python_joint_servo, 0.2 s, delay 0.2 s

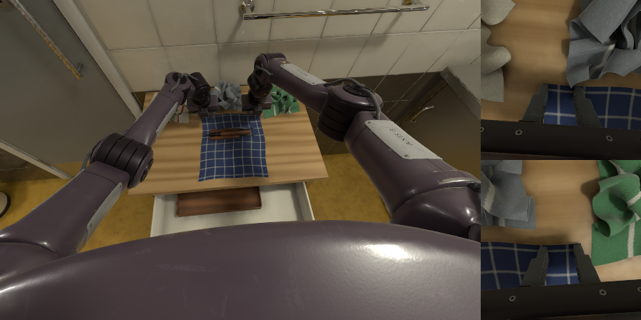R joints 70 7 -83 30 -59 -18 106, 681 -126 140, 26 0 -97, 0 -100 0, 34. L joints 55 -2 -33 28 -39 -58 62, 691 73 140, 26 0 -97, -1 -100 0, 34. Torso joints 770. Base. Camera 120 -7 787, 47 -5 -88, -11 -99 0
right.servo_j([1.217, 0.118, -1.453, 0.522, -1.033, -0.319, 1.846])
right.gripper.move(0.034)
left.servo_j([0.966, -0.036, -0.574, 0.495, -0.679, -1.019, 1.074])
left.gripper.move(0.034)
torso.move(0.770)
base.move(0.000, 0.000, 0.000)

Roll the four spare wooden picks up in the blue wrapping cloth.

right.servo_j([1.215, 0.073, -1.452, 0.468, -1.025, -0.316, 1.836])
left.servo_j([0.984, -0.070, -0.579, 0.438, -0.639, -1.002, 1.047])
